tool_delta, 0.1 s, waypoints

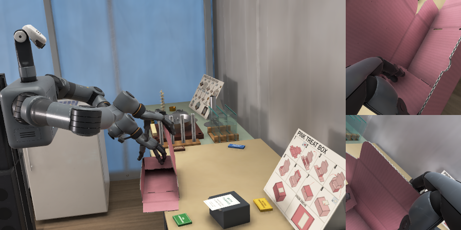R -95 532 1548, 16 99 5, 94 -16 31, 96, tips 17 -11 122, 29 104 124, 6 105 125, -18 105 121. L -149 706 1690, 5 97 22, -95 -2 31, 96, tips 16 17 119, 29 -103 124, 6 -104 124, -18 -104 121. Base. Camera 1562, -2 28 96, 100 6 0

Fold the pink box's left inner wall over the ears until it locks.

R500500501500500499500t500500500i500500500m500500500r500500500 L500505493479501510500t500495503i500500500m500504500r500499500 B500500500
